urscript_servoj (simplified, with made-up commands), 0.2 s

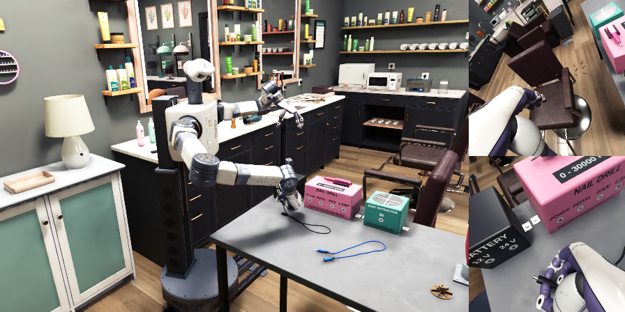R joints 75 56 -90 90 110 -60 23, 509 -207 37, -58 41 -71, 82 33 -48, 1, tips 18 34 107, 19 55 108, 6 45 63, -10 43 56, -22 42 51. L joints 85 53 -56 125 69 -102 63, 485 200 282, 0 0 -100, -100 0 0, 96, tips 15 12 123, 21 -106 124, 4 -106 125, -13 -107 122, -28 -104 102. Torso joints 662. Camera 663 -1484 693, -26 91 -32, 96 26 -3
right: servoj([1.3124, 0.9759, -1.5752, 1.5684, 1.9170, -1.0484, 0.3979])
right: rq_move(252)
right: set_thumb([0.018, 0.034, 0.107])
right: set_index([0.019, 0.055, 0.108])
right: set_middle([0.006, 0.045, 0.063])
right: set_ring([-0.010, 0.043, 0.056])
right: set_little([-0.022, 0.042, 0.051])
left: servoj([1.4799, 0.9259, -0.9818, 2.1898, 1.2066, -1.7781, 1.0980])
left: rq_move(0)
left: set_thumb([0.015, 0.012, 0.123])
left: set_index([0.021, -0.106, 0.124])
left: set_middle([0.004, -0.106, 0.125])
left: set_ring([-0.013, -0.107, 0.122])
left: set_little([-0.028, -0.104, 0.102])
set_torso([0.662])

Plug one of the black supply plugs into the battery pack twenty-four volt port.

right: servoj([1.3561, 1.0133, -1.6315, 1.6936, 1.7765, -1.0113, 0.8201])
right: rq_move(255)
right: set_thumb([0.018, 0.039, 0.104])
right: set_index([0.021, 0.048, 0.104])
right: set_ring([-0.011, 0.042, 0.056])
right: set_little([-0.021, 0.042, 0.051])
